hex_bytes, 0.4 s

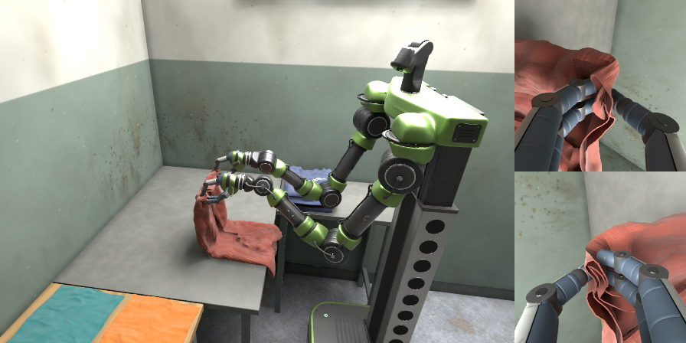R -170 647 1246, -81 57 10, 57 82 -7, 0, tips 0 -8 145, 12 5 147, -12 5 147. L -190 646 1039, -82 57 10, -56 -82 7, 1, tips 0 12 145, 12 -6 147, -12 -5 147. Base. Camera 1760, 1 46 89, 100 -2 0

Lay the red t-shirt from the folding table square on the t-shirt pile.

7F68777998218087F4FFF80080080080080080080080080080478478D7DE7F87F6FFF800800800800800800800800800800800800
